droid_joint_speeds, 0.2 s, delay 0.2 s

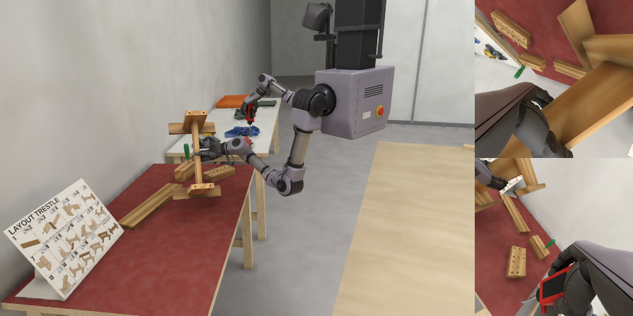R joints 68 -14 49 19 -82 -45, 740 -46 356, 16 -1 -99, 53 84 8, 31, tips -7 19 121, 22 61 123, 5 70 125, -13 77 122, -32 65 109. L joints 4 8 103 -42 -47 -70, 541 454 272, 41 91 9, -79 31 53, 74, tips 15 1 125, 24 -88 126, 5 -88 126, -14 -88 122, -37 -89 109. Torso joints 510. Base. Camera -802 1177 801, 76 -55 -34, -60 -80 -6

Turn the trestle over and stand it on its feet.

[-0.01, 0.00, 0.01, 0.00, -0.01, 0.00, 0.83, 0.000, 0.000, 0.000, 0.000, 0.000, 0.000, 0.000, 0.000, 0.000, 0.000, 0.000, 0.000, 0.000, 0.000, 0.000, 0.09, -0.04, -0.03, 0.20, -0.46, -0.88, 0.39, 0.000, 0.000, 0.000, 0.000, 0.000, 0.000, 0.000, 0.000, 0.000, 0.000, 0.000, 0.000, -0.001, -0.005, -0.002, 0.000, 0.000, 0.000, 0.00]
